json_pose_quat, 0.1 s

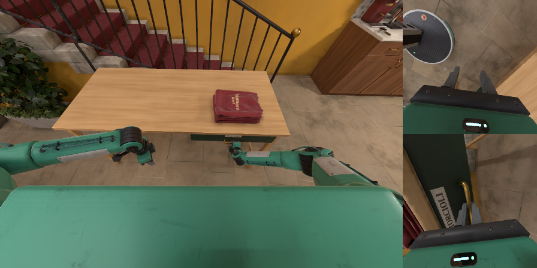R 606 -236 722, 81 -3 -59, -59 0 -81, 10. L 379 250 985, 7 0 -100, 93 37 6, 50. Base. Head 0 57. Camera 121 0 1608, 54 0 -84, 0 -100 0
{"right": {"position": [0.606, -0.236, 0.722], "rotation": [0.313, -0.624, 0.636, -0.329], "gripper": 0.010}, "left": {"position": [0.379, 0.250, 0.985], "rotation": [0.029, 0.559, 0.828, 0.017], "gripper": 0.050}, "base": [0.000, 0.000, 0.000], "head": [0.002, 1.001]}

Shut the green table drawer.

{"right": {"position": [0.616, -0.235, 0.722], "rotation": [0.314, -0.628, 0.630, -0.333], "gripper": 0.000}, "left": {"position": [0.380, 0.250, 0.985]}, "head": [0.002, 0.999]}
